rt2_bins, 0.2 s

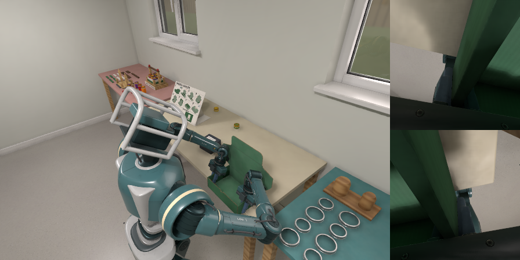R 408 -122 822, -34 0 -94, 0 -100 0, 9. L 410 129 832, -39 4 -92, -2 -100 -3, 10. Base. Camera -149 -639 1829, 43 71 -55, 82 -56 -8

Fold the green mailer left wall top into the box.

0 128 129 125 126 127 126 236 128 127 122 128 128 129 239 128 128 128
